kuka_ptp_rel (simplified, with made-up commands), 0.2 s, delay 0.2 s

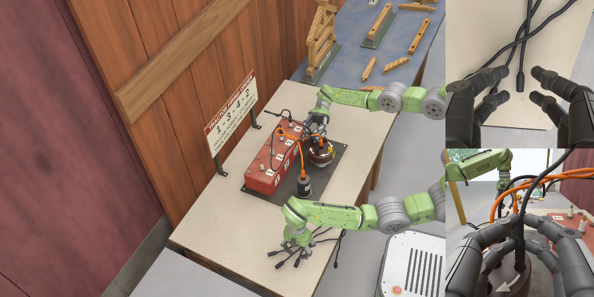R joints 16 30 32 15 135 -133 35, 601 -93 153, 0 100 -2, 100 0 1, 2, tips 19 -6 148, 18 12 148, -18 12 146, -18 -12 146. L joints 23 4 56 51 56 -143 30, 521 382 54, 0 0 -100, -100 6 0, 26, tips 19 21 147, 18 -21 147, -18 -21 147, -18 21 147. Torso joints 678. Base. Camera 271 1082 1423, 38 -57 -73, -90 -39 -16

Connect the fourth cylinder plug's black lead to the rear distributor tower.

R: PTP_REL {A1 0.00, A2 0.05, A3 -0.07, A4 -0.01, A5 -0.01, A6 0.01, A7 -0.03}
R: GRIP(0.0)
L: GRIP(25.9)
